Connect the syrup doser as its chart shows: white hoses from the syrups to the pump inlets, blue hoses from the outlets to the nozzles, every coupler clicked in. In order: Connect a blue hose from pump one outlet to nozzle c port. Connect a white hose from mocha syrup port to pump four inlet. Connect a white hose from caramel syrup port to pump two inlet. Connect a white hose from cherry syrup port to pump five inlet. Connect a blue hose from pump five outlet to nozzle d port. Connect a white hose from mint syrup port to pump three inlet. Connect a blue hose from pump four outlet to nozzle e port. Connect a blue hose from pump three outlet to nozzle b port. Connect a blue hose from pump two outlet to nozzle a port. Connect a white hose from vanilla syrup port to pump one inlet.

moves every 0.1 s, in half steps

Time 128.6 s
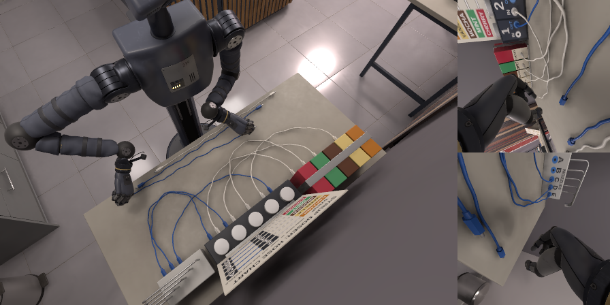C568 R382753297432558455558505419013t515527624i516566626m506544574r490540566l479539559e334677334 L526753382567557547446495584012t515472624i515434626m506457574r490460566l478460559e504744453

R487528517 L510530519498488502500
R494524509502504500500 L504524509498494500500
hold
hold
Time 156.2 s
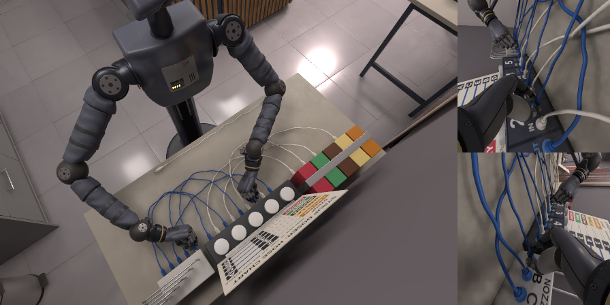C568 R462760251546565439579500561003t516534624i516560626m506544566r490542558l479541553e366699310 L525759296544566440580500559004t515468624i516442626m507456564r490457557l478459552e553726412

Rt501511497i502490497r500500498 Lm500499500
Rt501512496i502488496m500501498l500500499 Lt500495499i501505499m500500501
Rt500512496i502487496r500501499 Lt500493498i501507498r500501501l500501501
R503500493t501522491i503477491 L505502495t500486496i502513495
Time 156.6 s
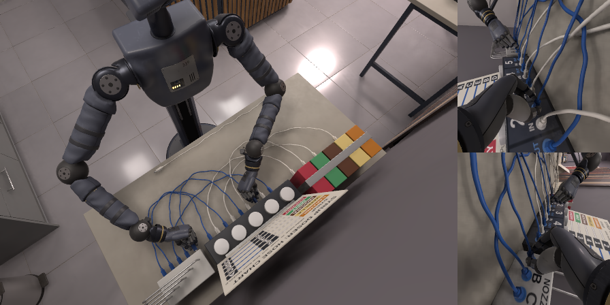C568 R462760251546564439579500561003t517535624i516560626m507545564r490543557l478541552e366699310 L525759296544566440580500559004t515468624i516442626m507456565r490458558l478459552e553726412

R505500485t503533484i506466483 L510502490t502478492i504521491
R508500480t503535482i505464480 L515502485t502470487i505527486m500500499r499499499l501499499
R510502478i505464480 L519504482t503467485i504530484m500499498r499499498
R510502476m500500499 L517504483t504465483i503533481l500499499
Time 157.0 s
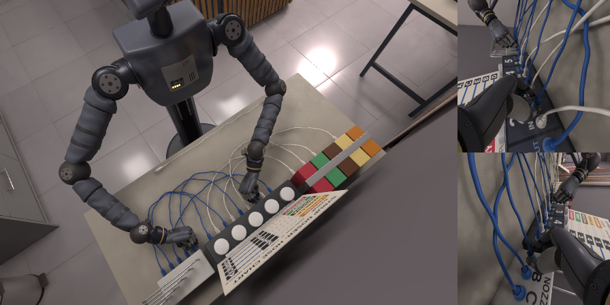C568 R463760249546565440579500561001t517536623i517559626m507545564r490543557l478541552e368700310 L526760295544567440580500559002t515466624i518443625m507455564r490457557l479459552e554725411

R511502473l500501499 L519504480t504465483l500500499
R512502475 L519502480m500500499
Rt503533483i508463479r499500499
hold
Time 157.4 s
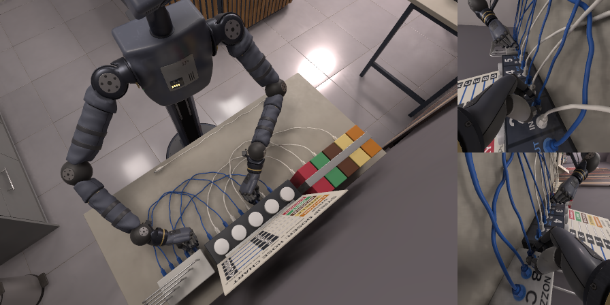C568 R464760248547565440579500561001t517536623i516559626m507545563r490543556l478542551e369700309 L527760294544567440581500559002t516466624i516443625m507455563r490457556l478459551e554724409

hold
R502502489500502500500t501523491i504474489 L507502495t502476490i504523489
R500500498500500500500t500506498i501494498 L502500500500500500500t500494498i501506498
R500502500t500499500i499501500 L500500500t500501500i500499500
R500502500t500498500i499502500 Lt500502500i500498500
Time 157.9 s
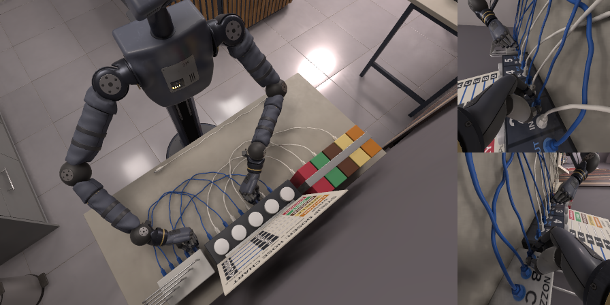C568 R464760248547565440579500562003t517534624i516560626m507545563r489543556l478542551e368700309 L527760294544567440581500559004t516468624i516441625m507455563r490457556l478459551e554724410

R498498502t500497500i499503500 L498498502t500503500i499497500
R495492507t499495500i499505500m500500501r500500501l500499501 L497492507t500505500i499495500m500500501r500500501l500500501
R491478516500502500500t499494500i499505499m500499505r501498504l500498503 L493478518i499494500m500501505r500500502
R488464521496506499500t499496500m500499504r500499503l501498505 L491464526m500501504r500502506l501502505
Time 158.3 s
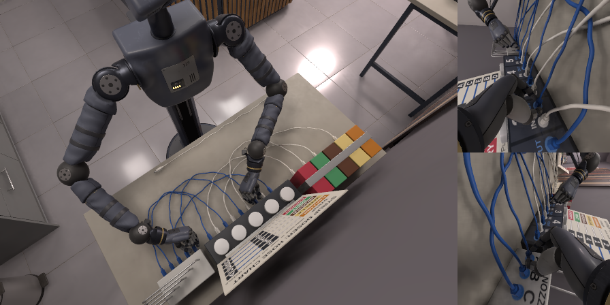C568 R463758250546565440579500561011t517529624i515566626m507545565r490542557l478541552e366698310 L526757296544567440581500559011t516472624i516436625m507455565r490458557l478459552e554724411

R488466523489514494500t499498501i500501500m500499506r500498506l501499503 L493466528502496500500m499501506r500501504l500501503
R490478522484522491500m500500504l501498503 L496474523502492502500m499500504l501502504
R493486520484522491500t499500500i500499500m500501504r500500504l501498503 L499482518502492502500m500499504r500500502l501502503
R495490515486518492500m500500502r500500502 L501486516504492501500m500500502l501501503
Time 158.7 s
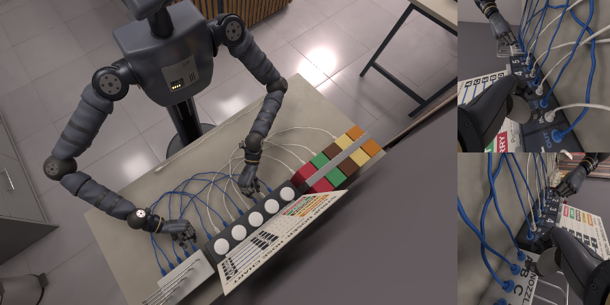C568 R460752254540556428587502550013t516527625i515567626m507544571r490540563l479538557e358692312 L525751301546568442578500562013t516473624i515433625m506456571r490459562l479461557e555724414

R499488514487516494500m500500502r500500502 L501488518504492501500m500500502r500500502
R497486519487516494500m499500502r500500502l500501501 L502486522502490502500m500500502r500500502
R489480527482522493500e499446484 L503482536505486503500m500500502l500499501
R481482538480530493500m500500502r500500501l500501501 L504476552507482505500
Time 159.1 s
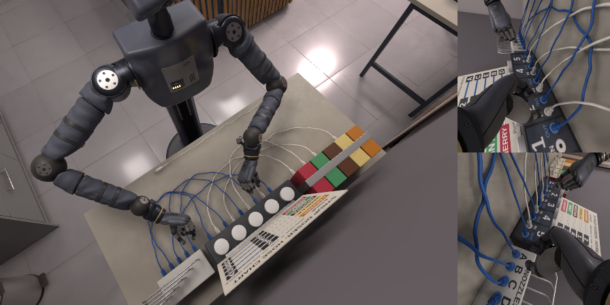C568 R459748257532546417593502537013t515527624i515566626m506544573r490540566l479539559e357681309 L526748307549570448573499568013t516473624i515433625m506456573r490459565l479461559e555725417

R474482548481534495500 L506474564507478505500m500500501r500501501l500500501
R473482554481534497500 L508476576507474505500
R475484560482534499500 L514478587507472505500
R473484564484534501500 L518480594507470505500
